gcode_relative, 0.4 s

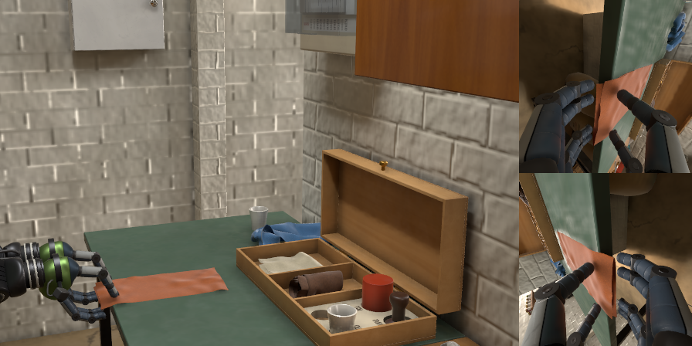R 433 -8 1, 79 4 -61, -61 -1 -79, 32, tips 0 -25 145, 12 24 147, -12 24 147. L 432 85 2, 79 -3 -61, 61 1 79, 32, tips 0 25 145, 12 -24 147, -12 -24 146. Base. Camera 265 -1365 586, 35 91 -23, 93 -36 0

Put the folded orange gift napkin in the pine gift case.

T1 G91 G1 X4.8 Y0.7 Z9.0 A0.0 B0.0 C0.0 S31.8
T2 G91 G1 X4.9 Y-0.3 Z9.0
